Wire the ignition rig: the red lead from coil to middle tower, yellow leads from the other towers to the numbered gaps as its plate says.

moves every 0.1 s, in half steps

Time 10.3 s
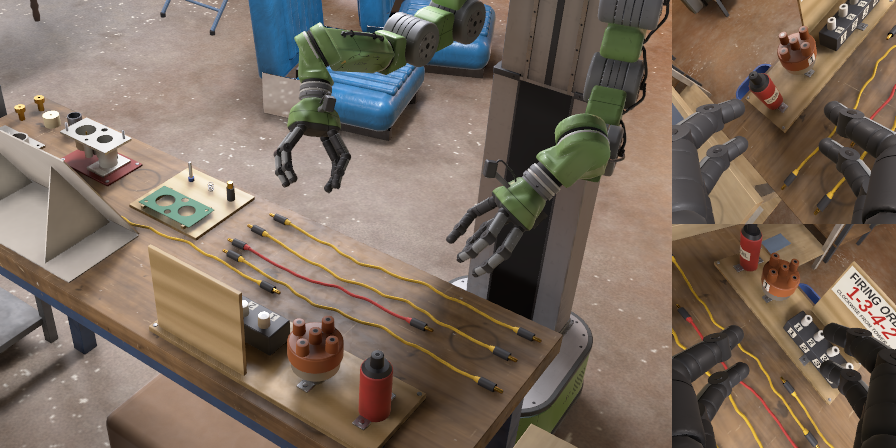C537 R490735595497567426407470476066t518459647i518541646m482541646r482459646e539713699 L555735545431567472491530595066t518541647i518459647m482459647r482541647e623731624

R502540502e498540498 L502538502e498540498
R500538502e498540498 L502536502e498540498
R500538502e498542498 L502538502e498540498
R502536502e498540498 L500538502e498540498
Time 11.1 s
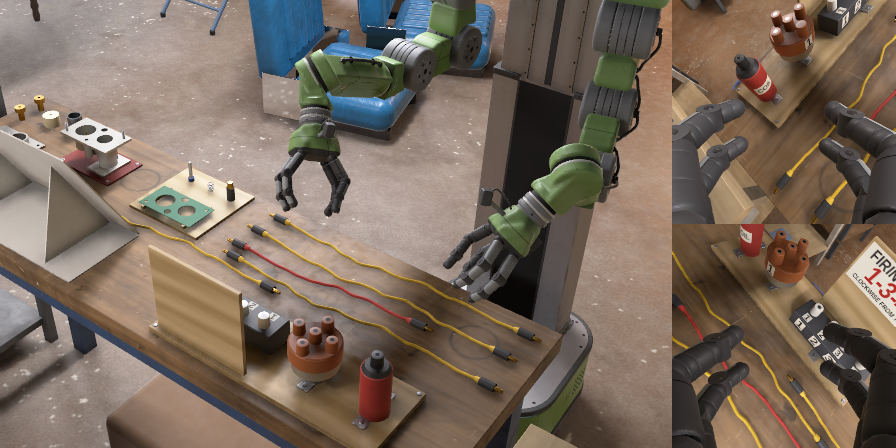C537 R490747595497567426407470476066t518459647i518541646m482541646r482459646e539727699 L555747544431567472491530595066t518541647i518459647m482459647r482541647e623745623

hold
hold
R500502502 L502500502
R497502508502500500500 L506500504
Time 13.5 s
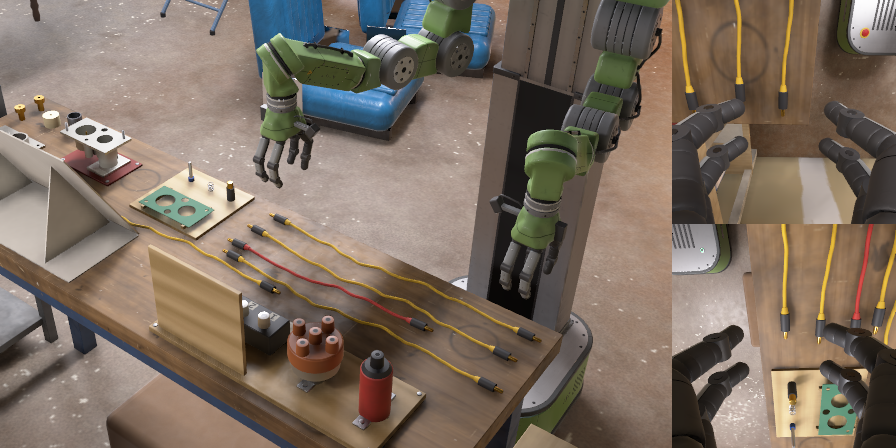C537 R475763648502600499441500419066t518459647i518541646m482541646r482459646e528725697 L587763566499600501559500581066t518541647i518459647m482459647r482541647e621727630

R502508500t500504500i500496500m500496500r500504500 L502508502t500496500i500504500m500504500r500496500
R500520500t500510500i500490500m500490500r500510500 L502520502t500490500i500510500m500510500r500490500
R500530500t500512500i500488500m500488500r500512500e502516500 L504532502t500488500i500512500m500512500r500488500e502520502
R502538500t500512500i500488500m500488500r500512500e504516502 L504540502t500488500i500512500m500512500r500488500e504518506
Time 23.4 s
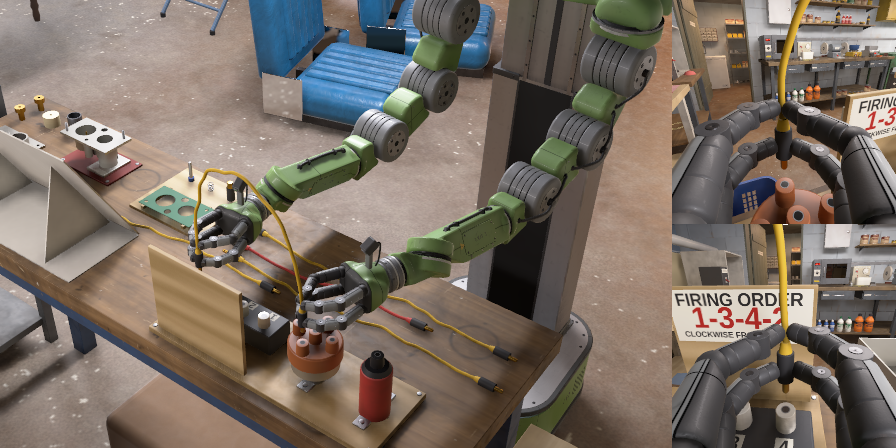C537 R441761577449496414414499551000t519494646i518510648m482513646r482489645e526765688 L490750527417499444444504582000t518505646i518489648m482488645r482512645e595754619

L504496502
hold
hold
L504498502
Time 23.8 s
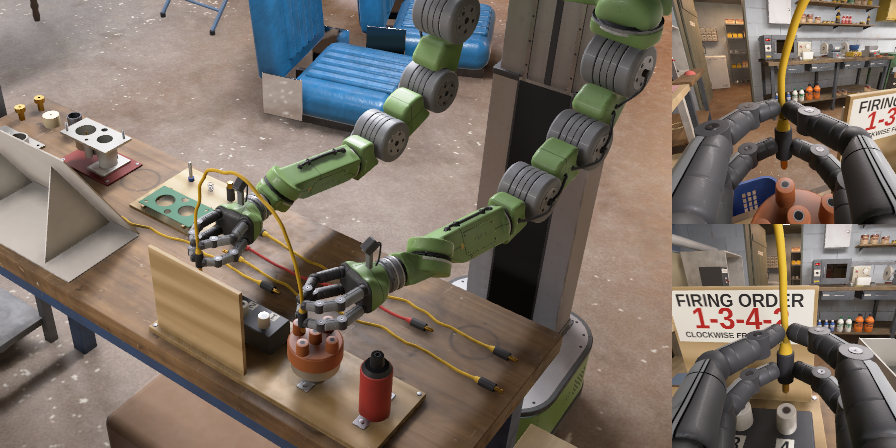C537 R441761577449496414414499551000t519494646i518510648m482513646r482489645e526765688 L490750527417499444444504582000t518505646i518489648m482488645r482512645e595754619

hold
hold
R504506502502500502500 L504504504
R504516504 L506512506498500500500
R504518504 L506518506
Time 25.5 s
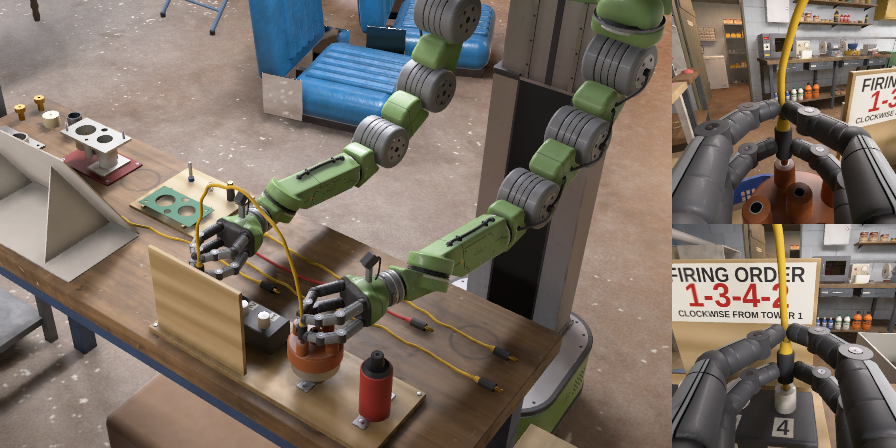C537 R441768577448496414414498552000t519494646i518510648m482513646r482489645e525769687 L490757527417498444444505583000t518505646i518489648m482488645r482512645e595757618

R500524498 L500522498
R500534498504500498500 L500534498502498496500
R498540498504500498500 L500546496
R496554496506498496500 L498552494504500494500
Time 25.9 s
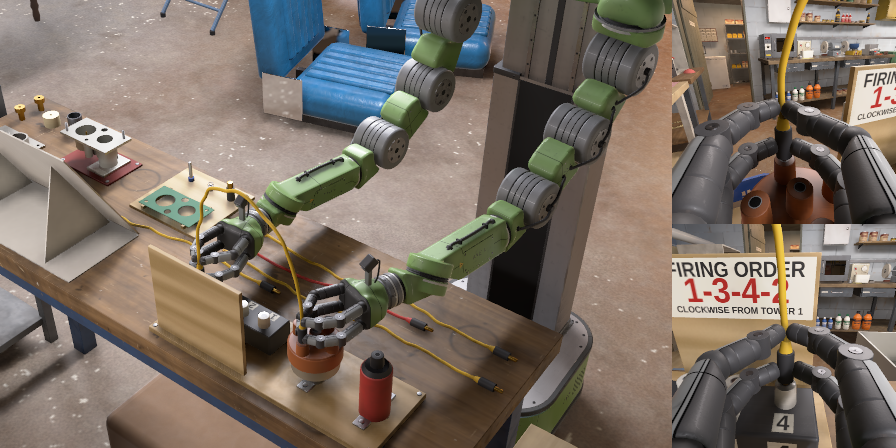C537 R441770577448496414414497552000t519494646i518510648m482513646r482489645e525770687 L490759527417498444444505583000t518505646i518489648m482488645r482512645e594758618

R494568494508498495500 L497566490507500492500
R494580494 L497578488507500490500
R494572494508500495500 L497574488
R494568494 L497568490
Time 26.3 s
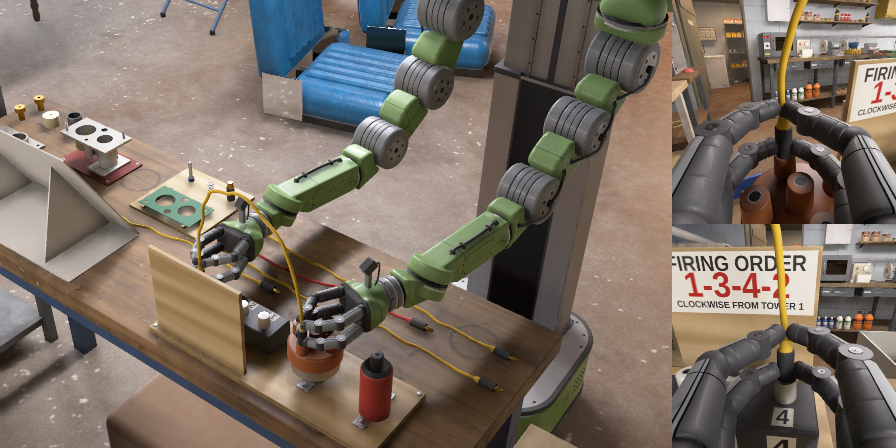C537 R441771577449497414414497551000t519494646i518510648m482513646r482489645e524771686 L490760527417498444444505583000t518505646i518489648m482489645r482512645e593755616

R496542496506500496500 L498542494504500494500
R500518500502500498500 L502516500502500498500
R500512500 L502510500
R500512500 L504510500500500498500
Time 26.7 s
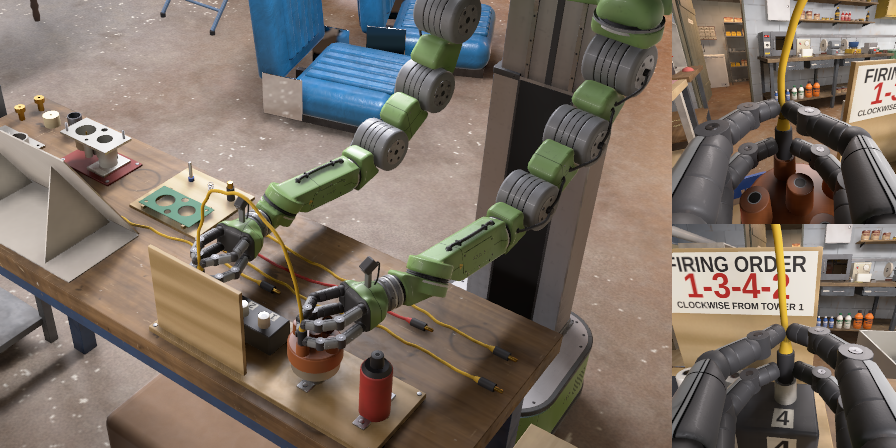C537 R441771577449497414414497551000t519494646i518510648m482513646r482489645e525771687 L490760527417499444444505583000t518505646i518489648m482488645r482512645e594759618

hold
L502512500
hold
hold
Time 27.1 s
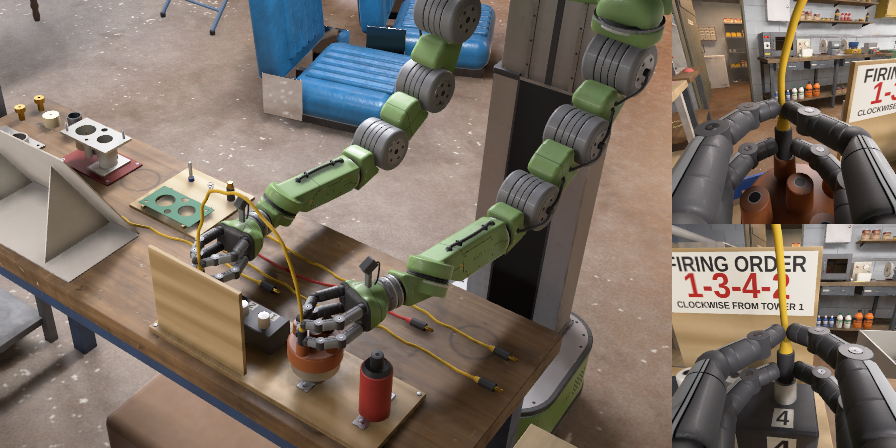C537 R441771577449497414414497551000t519494646i518510648m482513646r482489645e525771687 L490760527417499444444505583000t518505646i518489648m482488645r482512645e594759618

R500502500 L502500500
R500492500 L504492500
R500490500500500500500 L504490500
hold
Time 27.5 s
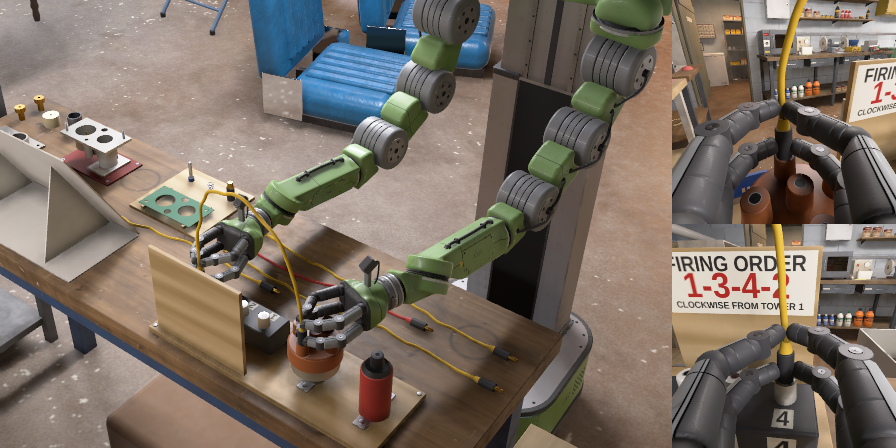C537 R441771577449498414414497551000t519494646i518510648m482513646r482489645e526770688 L490760527417500444444505583000t518505646i518489648m482489645r482512645e595759619

hold
hold
hold
R502494500t500537471i500448452m500451460r500547462 L504494502i500554450m500547461r500453462
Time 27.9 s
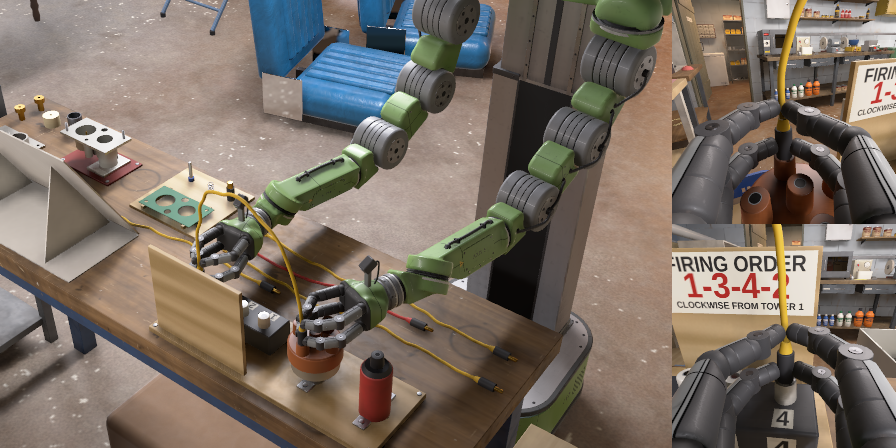C537 R441771577449498414414498551000t519494646i518510648m482513646r482489645e526770688 L490760527417500444444505583000t518505646i518489648m482488645r482512645e595759619

R502496500t500527481i500458468m500460473r500537475 L504498502t500473481i500544466m500538474r500462475
R502498502t500505494i500484489m500484492r500514493 Lt500495495i500517489m500515493r500485493
Rt500489500i500507498m500504500r500494501 L506498502t500512500i500494498m500495501r500505501
R506498504t500487501i500511499m500507501r500492502 L508498505t500514501i500491498m500492501r500507501
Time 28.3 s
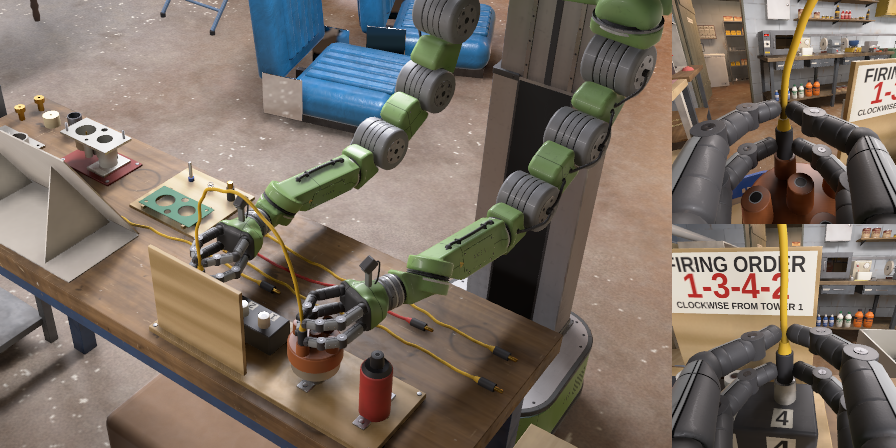C537 R441771577449498414414497551007t519488645i518511645m482515646r482486645e526770688 L490760527417500444444505583007t518511645i518489646m482486646r482516646e595759619

R509496509t500490502i500508500m500503501r500496502 L511498509t500510502i500494499m500496501r500502501
R514494521t500493501i500508501m500506501r500493501 L523496518t500507501i500492501m500494501r500505501
R523492536502500500500t500497500m500503500r500496500 L538492527500500498500
R532486555506496500500i500502501 L558486534500504494500t500502500r500503500
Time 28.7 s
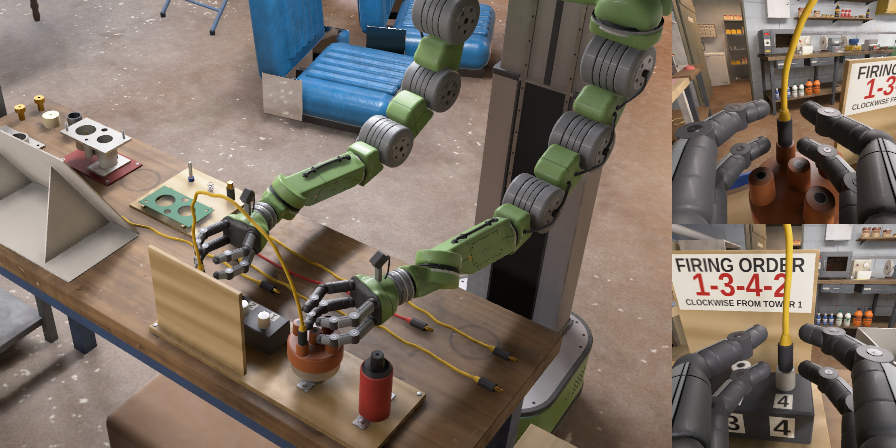C537 R444770583449499414414497551026t519479646i518521646m482521647r482479647e529771692 L496759531417501444444506583026t518521647i518480647m482480647r482521647e599762622

R537480569514490503500 L575482540499508488500i500499500
R538478575531478508500 L595484539500518470500
R534478577547468510500 L612488533501528454500
R525480568555462510500e484442523 L613494519500532444500e531494492
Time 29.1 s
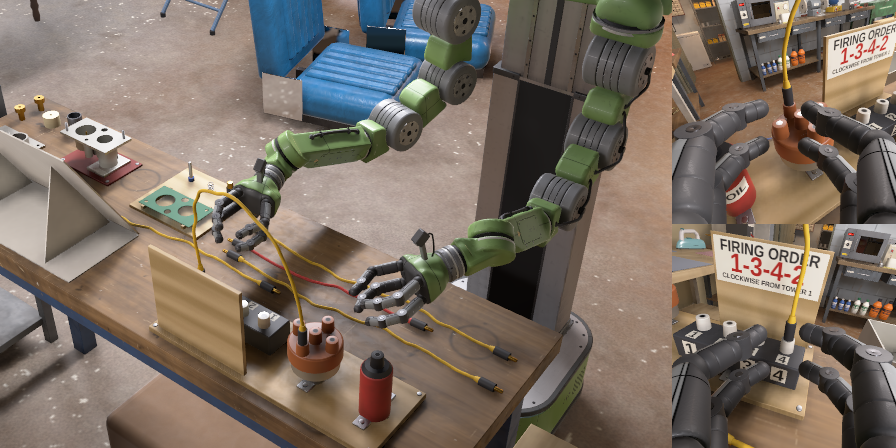C537 R452766599464520409407481532026t519479646i518521647m482521646r482479647e534768703 L517757539413523457460518590026t518521647i518479647m482479647r482521646e612765627

R516488555559460510500 L602504510500534442500
R509492543561458511500 L592508501501536440500
R503496536561458511500 L587510496503536440500
R502496532561460511500 L581512492503534440500
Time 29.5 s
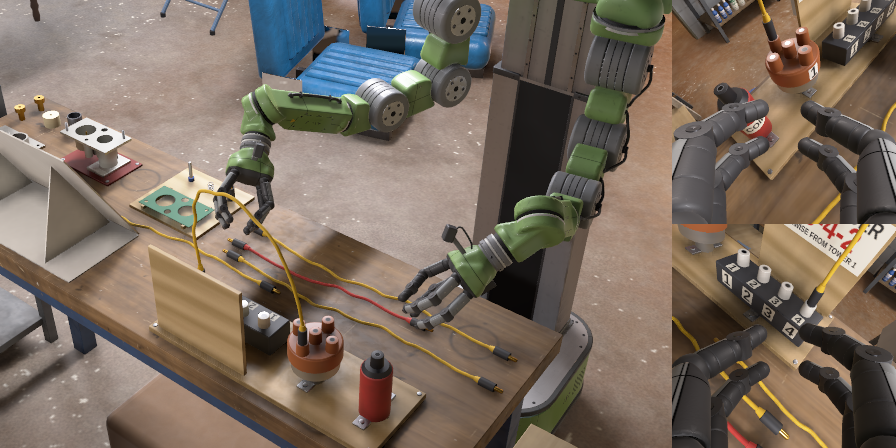C537 R455766608488557419406467492026t519479646i518521647m482521646r482478647e525754701 L537760539423559477493528596026t518521647i518479647m482479647r482521646e616757618

R500498528561460511500 L579514492501534440500
R498502522561458511500 L573520491501536440500
R499508516561458511500 L569524489501536440500
R497518512561460513500 L563532487501534438500
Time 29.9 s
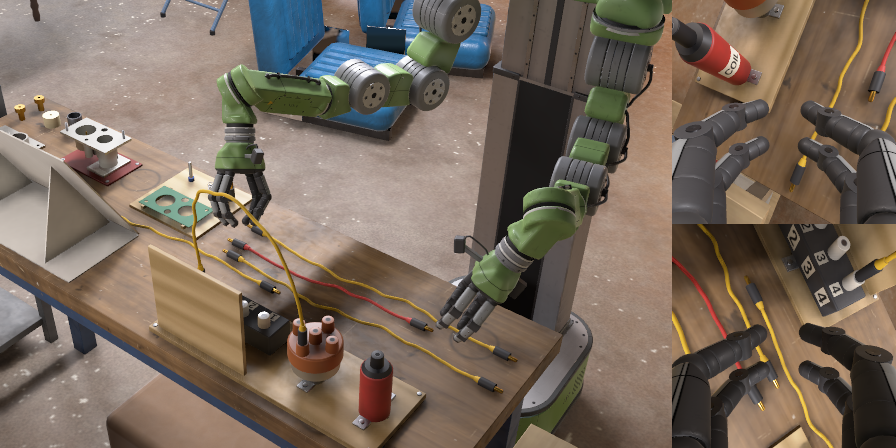C537 R454769613502587450418473450026t519479646i518521647m482521646r482478647e514737691 L553766537452587493528523593026t518521647i518479647m482479647r482521646e614742608

R497524512561460513500e463444427 L557538486501534440500
R497530510555464510500e467468427 L547542489502532444500e464442469
R498534506549468510500e477476432 L539546491502528450500e477462484
R498538502539474509500 L526546496501522460500
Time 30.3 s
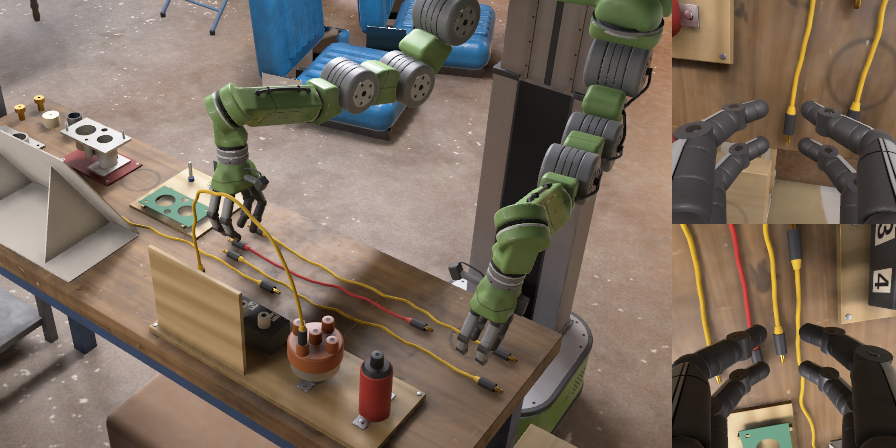C537 R453776615503599485434491426026t519479646i518521647m482521646r482478647e507728676 L563775534484599500552508585026t518521647i518479647m482479647r482521646e607731602

R502538502530482506500 L518544499500516470500
R502530502516490505500 L508532501499510484500
R502522504 L506522504
R504510504 L504510504
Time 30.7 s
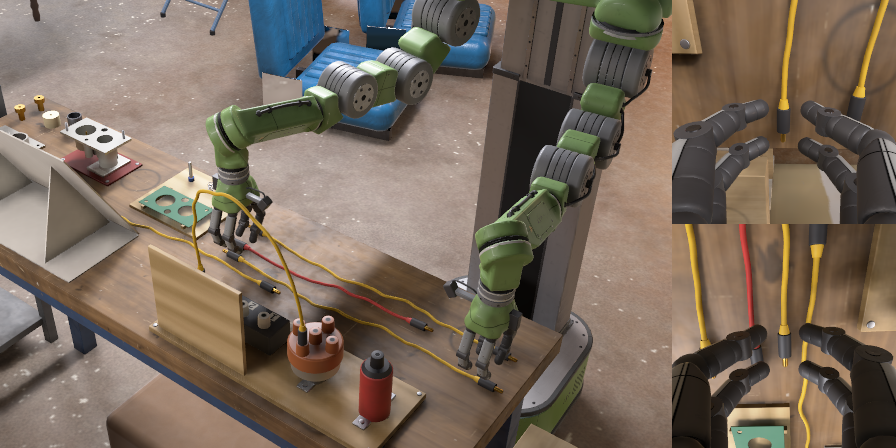C537 R453784615501600500441500419026t519479646i518521647m482521646r482478647e507727671 L566784534498600501559500581026t518521647i518479647m482479647r482521646e604731600

R504500502
hold
hold
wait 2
R502518502t500502499i500496498m500497499r500503499 L500520504t500498499i500503499m500504499r500497499
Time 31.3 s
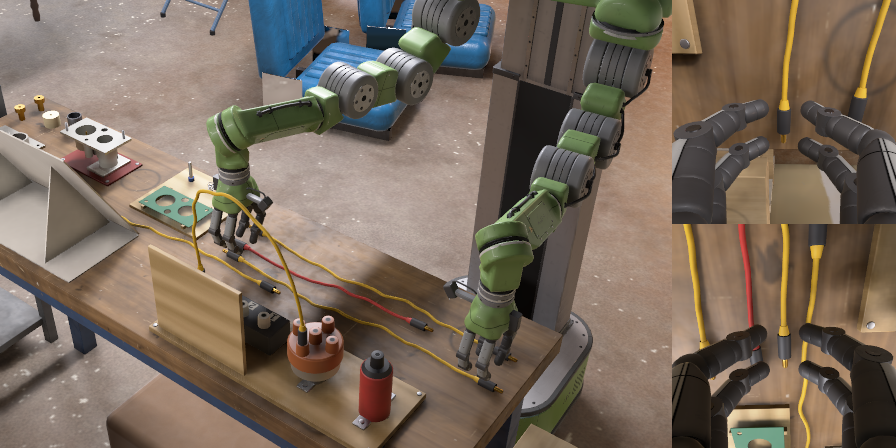C537 R453784615501600499441500419026t519479646i518521647m482521646r482478647e507728671 L566784533498600501559500581026t518521647i518479647m482479647r482521646e604732600

R502540502500498498500t500509497i500485494m500487495r500514495 L498540506498498500500t500491497i500513496m500514495r500487496
R502544502t500502500i500496499m500497499r500503499 L500542506t500497500i500504499m500505499r500496499
R502532502t500508498i500487496m500488496r500513496 L500532502t500491497i500513495m500513495r500487495
R502522502t500498502i500504503m500504503r500496503 L502522502500500500500t500500501i500499502m500499502r500501502
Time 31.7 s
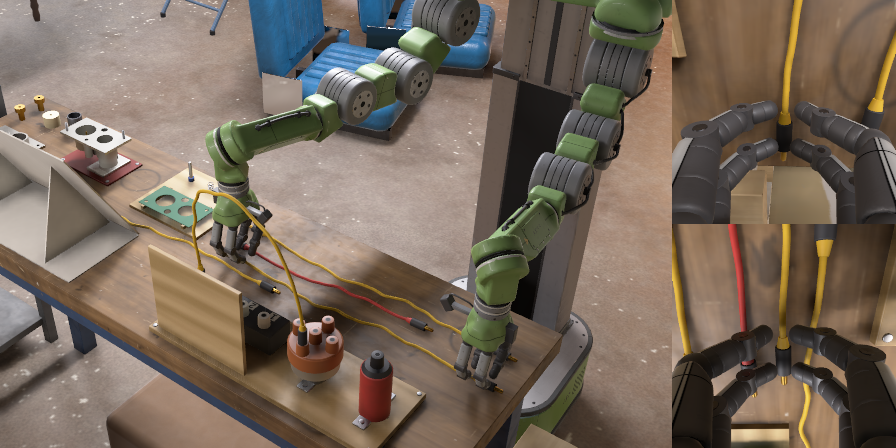C537 R453792615502600499442501419011t519485645i518511644m482513644r482487644e506731671 L565792534499600501558500581011t518515645i518488644m482489644r482512644e604736601

R504514504t500501502i500501503m500501503r500499503 L502514504t500499502i500499503m500499503r500501503
R504508502t500501502i500501503m500507503r500493503 L504510504t500500502i500498503m500493503r500506503
R502506500t500504501i500497501r500497501 L502508502t500497501i500502501
Rt500505500i500495500 L500504502t500495500i500504500r500503500
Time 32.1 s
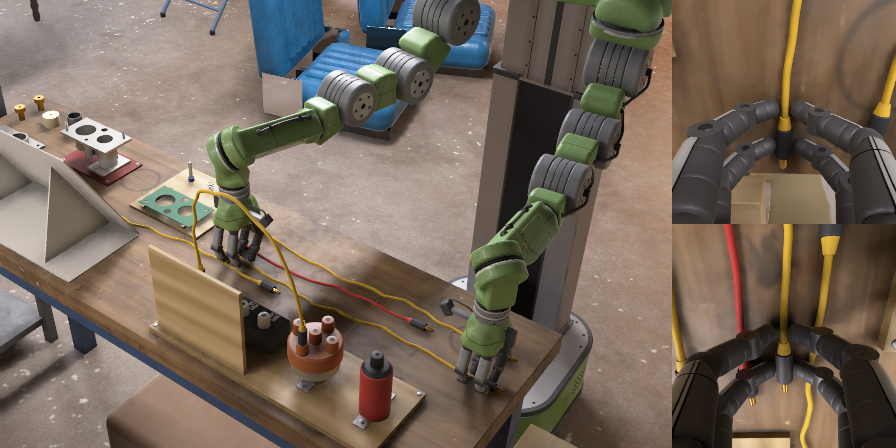C537 R453794615502600499442500419008t519487647i518511647m482516646r482484646e506733671 L565794534499600501558500581008t518512646i518488646m482485646r482516646e604737601

Rt500506500i500495500 Li500504500
Rt500506500i500495500 L502500504t500495500i500505500
Rt500506499i500494499 Lt500495500i500505500
Rt500508499i500493499 Lt500494499i500506499
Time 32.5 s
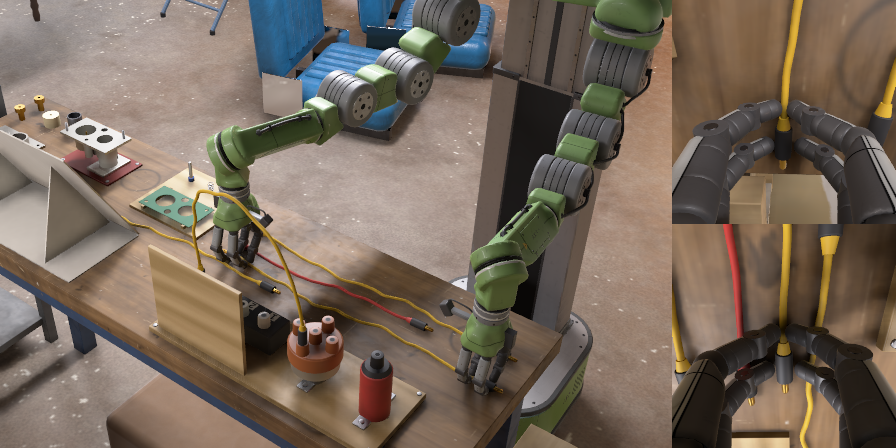C537 R453794615502600499442500419003t519490648i518509648m482517646r482483647e506733671 L565794534499600500558501581003t518509648i518490648m482484646r482518646e604737601

Rt500513494i500483492m500487495r500514495 L502500502t500495499i500505499
R502500502t500528483i500463475m500465481r500535480 Lt500482490i500525486m500523490r500477490
Rt500540469i500449453m500453464r500548463 Lt500468479i500543468m500541474r500459475
Rt500542467i500447449m500452461r500548460 Lt500460468i500552451m500548460r500452461
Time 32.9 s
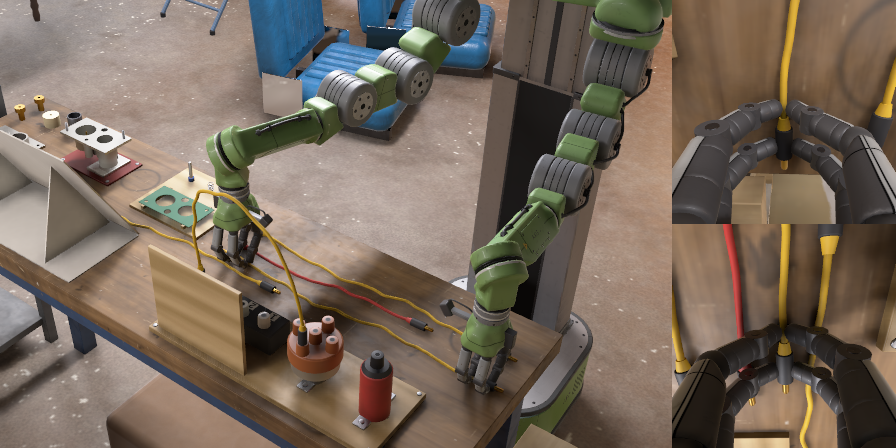C537 R453794615502600499442500419001t519492648i518509648m482513645r482489645e506733671 L565794534498600501558500581001t518508647i518491647m482488645r482513645e604737601

Ri500447450m500453462r500547461 Lt500460469m500547461r500453462
Rt500541468 Li500552452
Lm500546462
hold
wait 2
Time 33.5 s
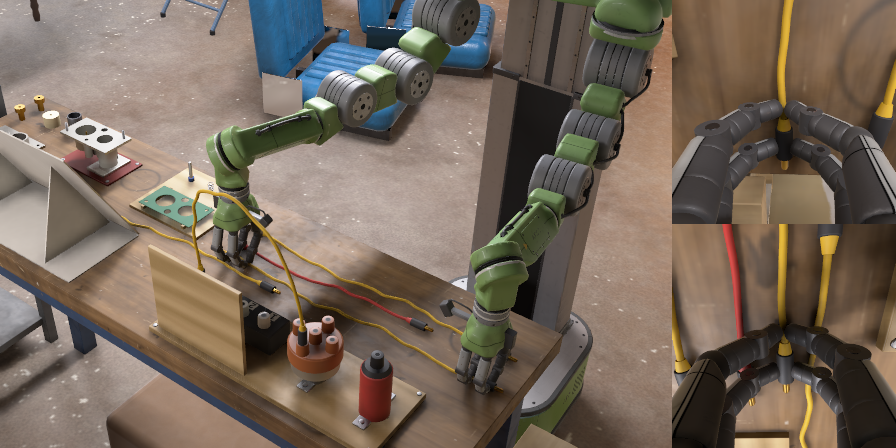C537 R453794615502600499442500419001t519492648i518508648m482513645r482489645e506733671 L565794534498600501558500581001t518507647i518491647m482489645r482513645e604737601

R504478504 L502476504
R504452502496502500500 L502448504500498502500
R500422500480512495500 L496414502501490518500
R498406498465522489500 L490394501499480536500
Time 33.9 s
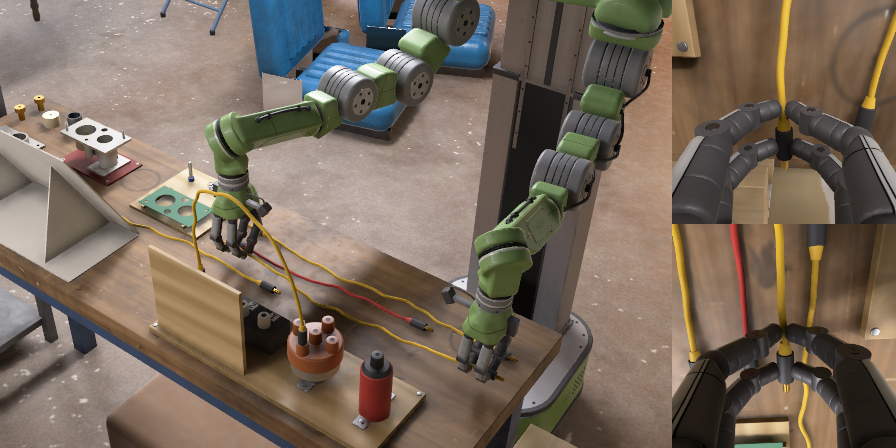C537 R453785614503600493439497421001t519492648i518508648m482513645r482489645e507729673 L564785533493600501556503583001t518507647i518491647m482489645r482513645e605733601

R498400494449532484500e492496550 L482388501498472552500e542494503
R499408486439538481500e498518558 L472398502499466562500e545514509
R497424482435540479500 L464416501501464568500
R498438480433540479500 L458430501501464568500
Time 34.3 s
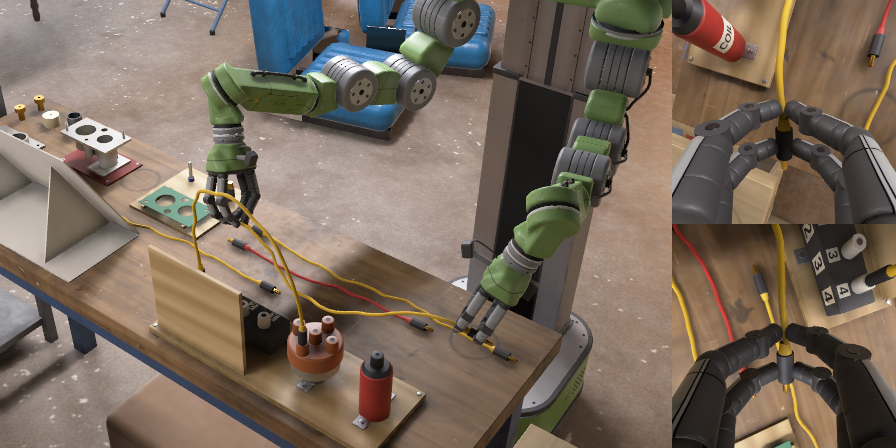C537 R452765610507587452419477446001t519492648i518508648m482513645r482489645e507732685 L557763533453588493528523593001t518507647i518491647m482489645r482513645e615735604

R500452478433540479500 L456444501501464568500
R498458478435542479500 L454452501499464568500
R500466476433542479500 L454462503499464570500
R502476472433542481500 L449472506499464570500
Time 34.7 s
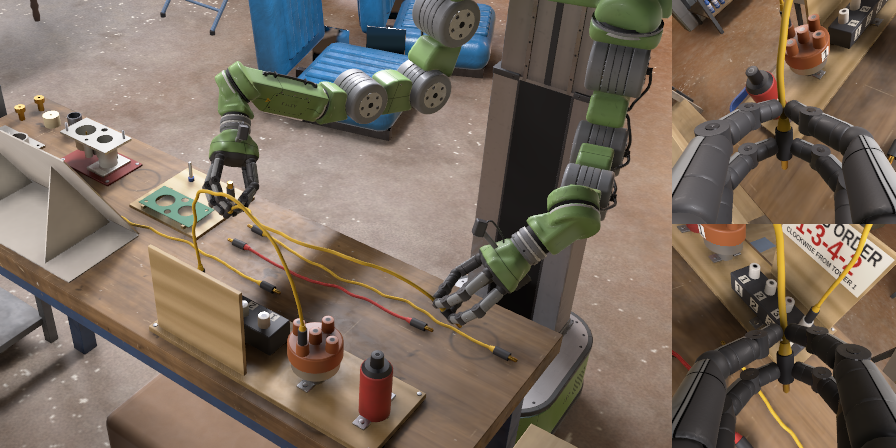C537 R452756605500559419406473481001t519492648i518508648m482513645r482489645e515747696 L547752533424561478494528596001t518507647i518491647m482489645r482513645e620750613

R511486467433542481500 L437484513499462570500
R523496460433540481500 L424494522499462568500
R536508449433540481500 L407502537497464568500
R549516441439538483500 L394508550497466562500
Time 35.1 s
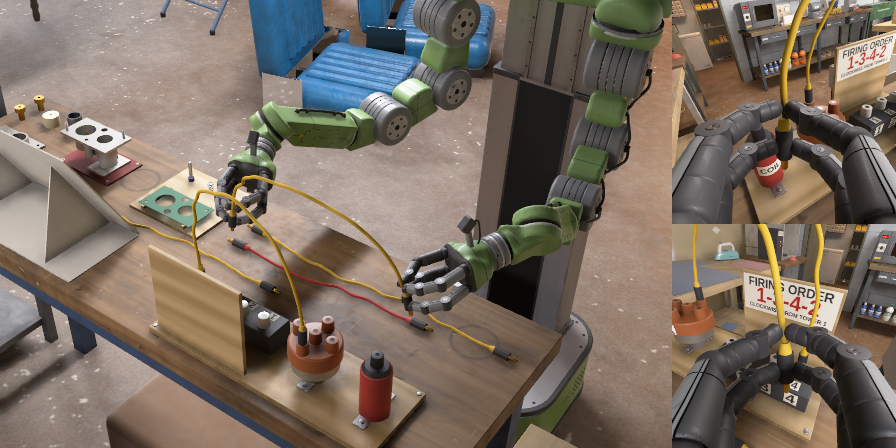C537 R455752594475511404403491524000t519492648i518508648m482513645r482489644e530764701 L529748537413513452454513588001t518507647i518491647m482489645r482513645e619768629

R557528440463526489500 L387512560497478538500
R555536434486510497500 L381510559
R534532420 L383506531498498504500
R509524410 L392506498
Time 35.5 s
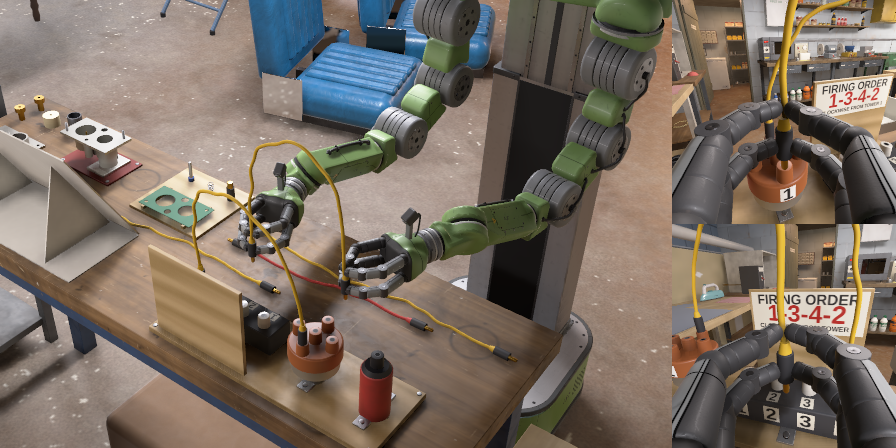C537 R465758580464497407407501536000t519492648i518508648m482513645r482489644e536769697 L504749546417498444444505583001t518507647i518491647m482489645r482513645e609768635

R490514417 L414504475
R483508435 L440502469
R487502459 L464500475
R494496477 L481498487
